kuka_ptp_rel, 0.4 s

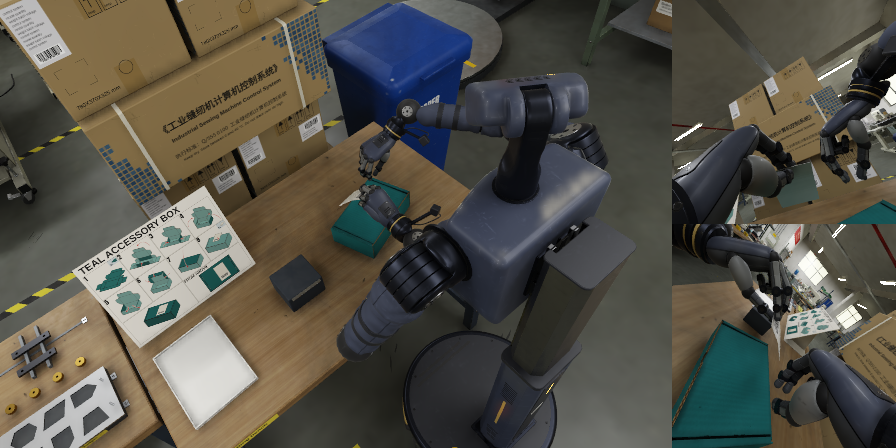R joints 52 31 -56 78 -83 59 115, 577 -60 951, 12 24 -96, 2 97 25, 12, tips 15 33 125, 24 60 126, 6 61 125, -10 40 66, -21 39 59. L joints 16 22 -69 112 -76 -73 96, 490 25 1005, 89 -7 -44, -45 -16 -88, 0, tips 15 -41 124, 24 -50 125, 6 -53 125, -10 -43 56, -22 -42 51. Torso joints 780. Base. Camera -263 525 2047, 55 -28 -79, -60 -79 -14

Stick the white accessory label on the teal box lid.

R: PTP_REL {A1 12.33, A2 -11.57, A3 -4.99, A4 -24.01, A5 0.78, A6 17.15, A7 -10.59}
R: GRIP(13.0)
L: PTP_REL {A1 2.19, A2 -9.45, A3 -0.38, A4 -10.78, A5 -1.69, A6 -1.41, A7 0.70}
L: SET_thumb({thumb_x 0.0, thumb_y -2.0, thumb_z -1.0})
L: SET_index({index_x -0.9, index_y 1.7, index_z 0.2})
L: SET_middle({middle_x 0.5, middle_y 1.0, middle_z -1.2})
